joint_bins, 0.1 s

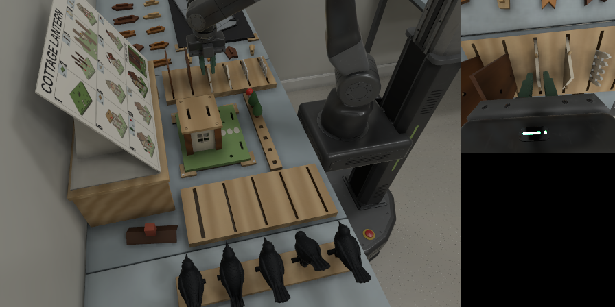R joints 18 29 92 0 59 71, 468 -203 55, 0 0 -100, -100 -2 0, 20. Torso joints 326. Base. Camera 569 724 763, -11 -62 -77, -98 20 -2

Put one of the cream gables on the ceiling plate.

128 128 128 128 128 128 0 128 128 128 128
